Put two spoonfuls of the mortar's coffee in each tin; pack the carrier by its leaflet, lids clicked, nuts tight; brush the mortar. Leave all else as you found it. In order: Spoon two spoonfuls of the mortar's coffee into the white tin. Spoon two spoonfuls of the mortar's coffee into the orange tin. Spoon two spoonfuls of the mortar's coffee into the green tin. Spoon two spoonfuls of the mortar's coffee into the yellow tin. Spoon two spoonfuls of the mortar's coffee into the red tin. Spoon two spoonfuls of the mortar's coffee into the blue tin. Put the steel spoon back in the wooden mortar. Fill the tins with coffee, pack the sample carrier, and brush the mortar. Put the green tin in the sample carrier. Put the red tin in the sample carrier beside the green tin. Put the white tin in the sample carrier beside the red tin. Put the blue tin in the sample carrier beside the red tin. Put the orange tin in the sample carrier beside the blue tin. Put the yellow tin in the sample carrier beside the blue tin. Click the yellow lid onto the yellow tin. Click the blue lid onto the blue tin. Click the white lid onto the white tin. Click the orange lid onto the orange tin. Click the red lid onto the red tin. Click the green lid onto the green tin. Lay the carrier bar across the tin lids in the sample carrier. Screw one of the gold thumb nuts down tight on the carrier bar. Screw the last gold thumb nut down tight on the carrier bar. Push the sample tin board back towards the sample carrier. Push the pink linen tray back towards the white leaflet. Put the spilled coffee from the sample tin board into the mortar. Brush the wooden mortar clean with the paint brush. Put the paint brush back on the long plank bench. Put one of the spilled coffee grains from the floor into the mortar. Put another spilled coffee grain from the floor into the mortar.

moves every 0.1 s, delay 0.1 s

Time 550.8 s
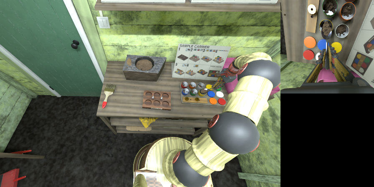C560 R659707380503600501483500598009e603583309 E502560

R491489498503501482500
R490488498503501482500
R489488497503500482500
R489488497502500483500
R489488497502500483500
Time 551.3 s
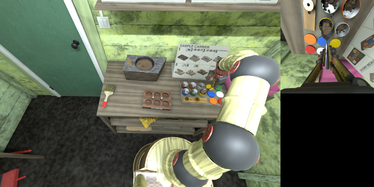C560 R654701380539592507483500599009e585572303 E502560

R489488497503500483500
R488489496503500483500
R488489496502500484500
R488489497502500485500
R489488498503501486500
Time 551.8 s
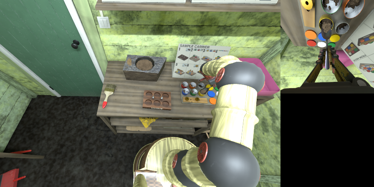C560 R648696379562578511482500598009e576573298 E502560

R491487498503501488500
R492488497502500489500
R493489497501500490500
R494491498501500492500
R497493499
